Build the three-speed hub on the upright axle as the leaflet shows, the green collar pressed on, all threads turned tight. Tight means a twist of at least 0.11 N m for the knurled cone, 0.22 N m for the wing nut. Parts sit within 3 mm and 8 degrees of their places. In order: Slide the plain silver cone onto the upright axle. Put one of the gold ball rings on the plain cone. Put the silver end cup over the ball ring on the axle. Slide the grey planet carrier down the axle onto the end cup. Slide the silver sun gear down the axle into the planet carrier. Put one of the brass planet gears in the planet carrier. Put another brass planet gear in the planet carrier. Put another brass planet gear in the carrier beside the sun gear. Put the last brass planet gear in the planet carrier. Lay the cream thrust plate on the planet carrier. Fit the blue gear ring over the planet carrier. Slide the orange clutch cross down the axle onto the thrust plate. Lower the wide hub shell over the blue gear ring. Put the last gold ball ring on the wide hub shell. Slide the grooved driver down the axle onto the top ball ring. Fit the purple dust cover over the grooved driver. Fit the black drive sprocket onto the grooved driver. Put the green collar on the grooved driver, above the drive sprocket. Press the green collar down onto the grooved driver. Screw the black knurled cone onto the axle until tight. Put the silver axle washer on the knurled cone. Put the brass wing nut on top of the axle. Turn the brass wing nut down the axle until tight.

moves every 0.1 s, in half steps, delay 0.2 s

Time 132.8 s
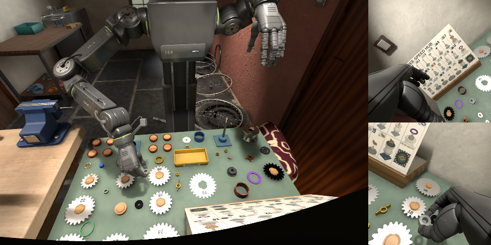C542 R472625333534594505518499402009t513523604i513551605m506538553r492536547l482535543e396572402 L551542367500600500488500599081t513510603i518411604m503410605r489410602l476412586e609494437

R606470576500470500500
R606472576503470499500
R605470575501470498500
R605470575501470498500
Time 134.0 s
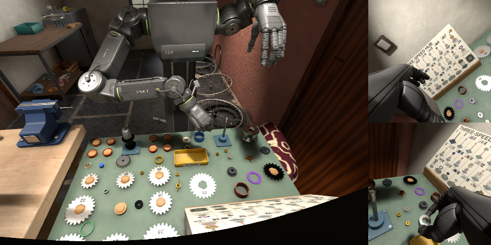C542 R528611372526594522565500424009t513523604i513551605m506538553r492536547l482535543e426578386 L552542367500600500488500599081t513510603i518411604m503410605r489410602l476412586e609494437

R586484566500476500500t501506499i501494498
R572490556501480498500t501505499m500499501r500500501l500500501
R548496537501486498500t501507498i501493498
R525498521t501505499i501495499m500499502l501500502
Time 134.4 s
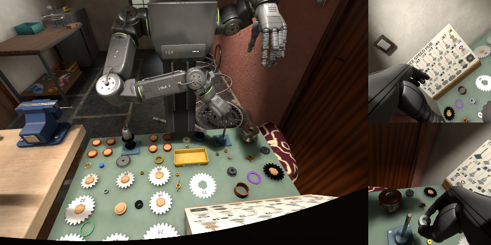C542 R544608383522594526576500435010t513522604i513552605m506538553r492536547l482535543e441579384 L552542367500600500488500599081t513510603i518411604m503410605r489410602l476412586e609494437

R507500508m500500502r500499501
Rr500499501l501499501
hold
hold
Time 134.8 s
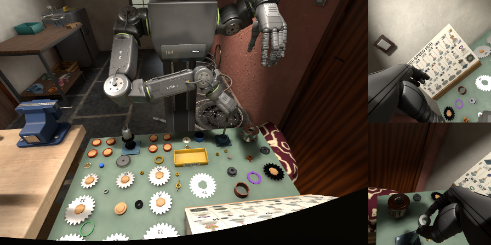C542 R547608386521594527578500438010t513522604i513552606m506537555r492535549l482534545e445579384 L552542367500600500488500599081t513510603i518411604m503410605r489410602l476412586e609494437

hold
hold
hold
R495498501
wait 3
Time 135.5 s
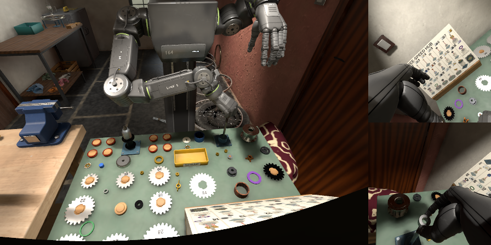C542 R547608386521594527578500438010t513522604i513552606m506537555r492535549l482534545e444579384 L552542367500600500488500599081t513510603i518411604m503410605r489410602l476412586e609494437

R497502501
R496504502
R496506502e497496498
R496510502
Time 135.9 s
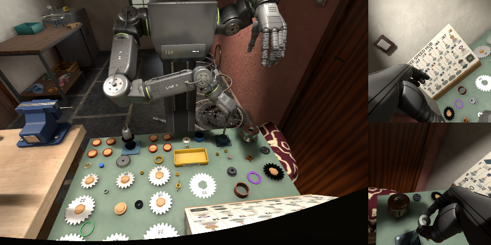C542 R547608386521594527578500438010t513522604i513552606m506537555r492535549l482534545e444579384 L552542367500600500488500599081t513510603i518411604m503410605r489410602l476412586e609494437

R497512501
R497516501
R499520502
R498526503
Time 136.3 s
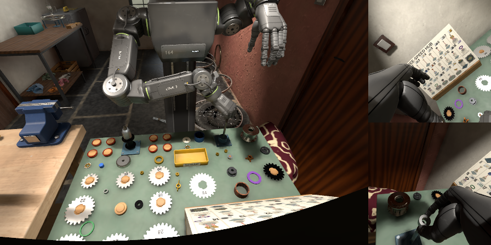C542 R547611386521594527578500438010t513522604i513552606m506537555r492535549l482534545e444580384 L552542367500600500488500599081t513510603i518411604m503410605r489410602l476412586e609494437

R499544502
R497564501
R497584501
R496596502
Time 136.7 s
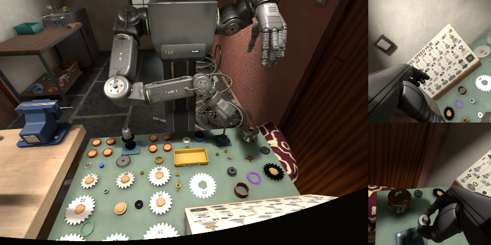C542 R547618386521594527578500438010t513522604i513552606m506537555r492535549l482534545e443583386 L552542367500600500488500599081t513510603i518411604m503410605r489410602l476412586e609494437

R496598502t501506499m500500501
R497590501t501507499i500493498e503528523
R497570501t501509498i501492497m500500499l500501499
R497546501t501510498i501491497m500500498r500501499
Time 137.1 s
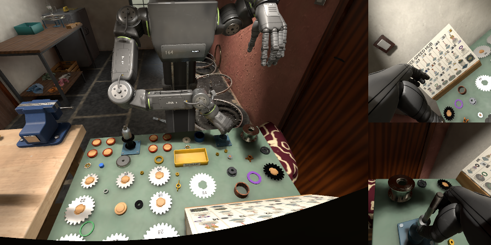C542 R547635386521594527578500438010t513522604i513552606m506537556r492535549l482534545e443589391 L552542367500600500488500599081t513510603i518411604m503410605r489410602l476412586e609494437

R496524502t500508498i501492498r500501498
Rt500505499i500495499r500501499
Ri501495499m500500501
Rt500506498i501494498r500500501l500500501
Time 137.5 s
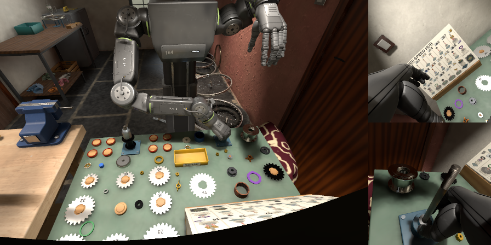C542 R547641386522594527578500438009t514523605i513552606m506537554r492536548l482535544e444591393 L552542367500600500488500599081t513510603i518411604m503410605r489410602l476412586e609494437

Rt500507498i501492498
Rt500509498i501491497m500500499r499500500l500500499
R499500502t500504499i501496499m500500499r500500499l500500499
Rt500500501i500501500m499500500
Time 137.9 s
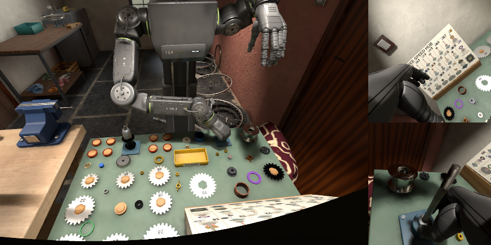C542 R547641386522594527578500438009t514523604i513552605m506537555r492536549l482535544e444591393 L552542367500600500488500599081t513510603i518411604m503410605r489410602l476412586e609494437

Rt500499500m500500501
Rt500498500i500502500
Ri500503500
Rt500497500i499504500
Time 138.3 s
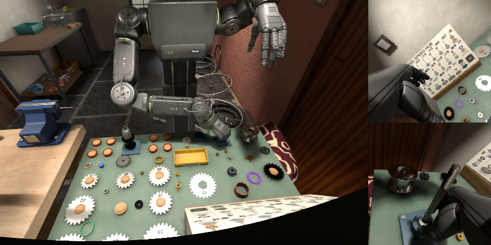C542 R547641386522594527578500438012t514521605i513552605m506537555r492536548l482535543e444591393 L552542367500600500488500599081t513510603i518411604m503410605r489410602l476412586e609494437

Rt499495500i499510500m500500502r500500502l501499503
Rt499497500i499511500m500499503r500499503l500499503
Rt499499500m500499504
Ri500502500m500500505r500498503l501498503
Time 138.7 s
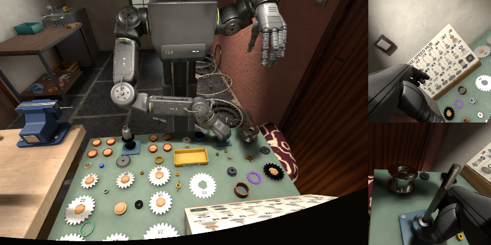C542 R547641386521594527578500438018t513517605i513558605m506537556r492536549l482534545e444591393 L552542367500600500488500599081t513510603i518411604m503410605r489410602l476412586e609494437

R496492500t499496500i500504500r500498503l501499503
R491482499t500490500i500508500
R476468493t500485500i500514500r500500502
R453456485t500485500i500514500l500500501
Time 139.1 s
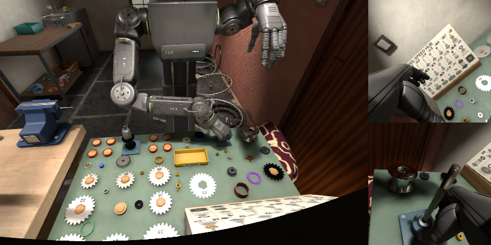C542 R546640385521594527578500438023t513515605i512565605m506537562r492533553l482532549e444591393 L552542367500600500488500599081t513510603i518411604m503410605r489410602l476412586e609494437

R429446475
R409438470r500500501
R395432467e401442484
R388430465
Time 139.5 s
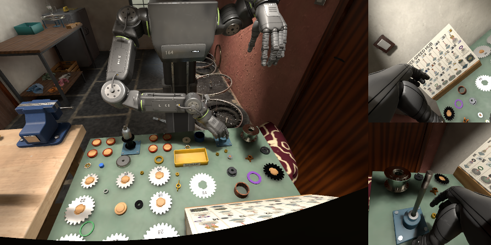C542 R538633382522594527578500437047t512499605i512580605m506537562r492533554l482532550e437588391 L552542367500600500488500599081t513510603i518411604m503410605r489410602l476412586e609494437

R387428467
R388428470
R388426470
R389424473
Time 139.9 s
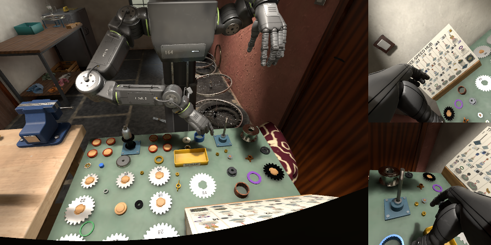C542 R519621376522594526578500437048t512498605i512581605m506537562r492533555l482532550e419578389 L552542367500600500488500599081t513510603i518411604m503410605r489410602l476412586e609493437

R389422473
R391422474
R392422475
R394422476
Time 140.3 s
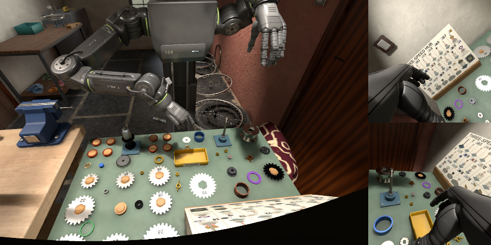C542 R500608371522594526578500437048t512498605i512581605m506537562r492533555l482532550e401566393 L551542367500600500488500599081t513510603i518411604m503410605r489410602l476412586e609493437

R404426479
R420438482
R444456488
hold
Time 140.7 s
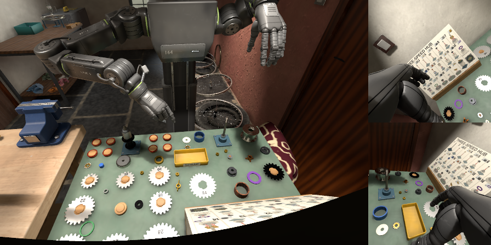C542 R481594367522594526578500437048t512498605i512581605m506537562r492533555l482532550e386553404 L551542367500600500488500599081t513510603i518411604m503410605r489410602l476412586e609493437

R489490498
hold
hold
hold
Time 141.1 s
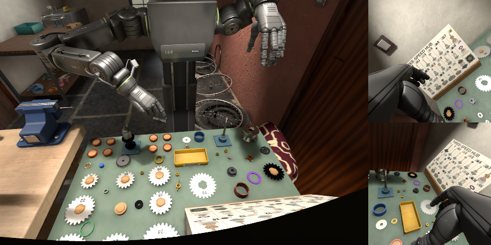C542 R477591366522594527578500438048t512498605i512581605m506537562r492533555l482532550e384551406 L551542367500600500488500599081t513510603i518411604m503410605r489410602l476412586e609493437

hold
hold
R502500504
Re503494495
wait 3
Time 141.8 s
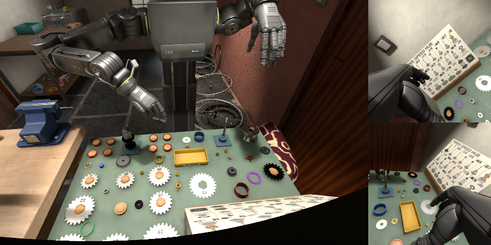C542 R477591366521594527578500438048t512498605i512581605m506537562r492533555l482532550e384551406 L551542367500600500488500599081t513510603i518411604m503410605r489410602l476412586e609494437

hold
B501498497
B505494487
B511488473
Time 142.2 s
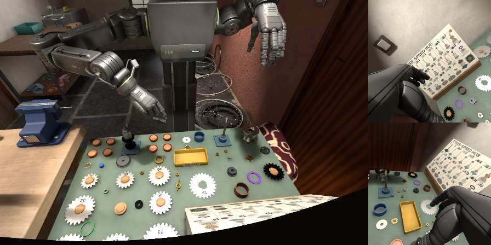C542 R477591366521594527578500438048t512498605i512581605m506537562r492533555l482532550e384550406 L551542367500600500488500599081t513510603i518411604m503410605r489410602l476412586e609494437

B517481459
B521475447
B524470438
B526467432
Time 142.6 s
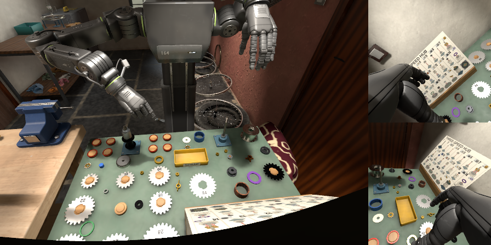C542 R466591364523594525573500432048t512498605i512581605m506537562r492533555l482532550e375551410 L540542359499600500496500600081t513510603i518411604m503410605r489410602l476412586e602494424

B527466429
B526466428
B526467431
B524470437
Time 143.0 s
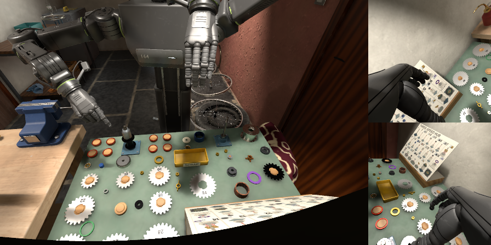C542 R425591360529594519555500417048t512498605i512581605m506537562r492533555l482532550e346550428 L496542338500600500519500598081t513510603i518411604m503410605r489410602l476412586e569494384

B521474445
B517479455
R507498504499500502500 B512485468
B507492483
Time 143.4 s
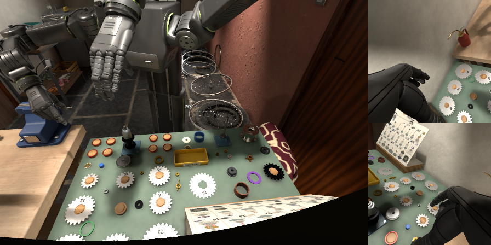C542 R393591364532594514539500408048t512498605i512581605m506537562r492533555l482532550e330550445 L459542330500600500537500593081t513510603i518411604m503410605r489410602l476412586e541494362

hold
hold
hold
hold
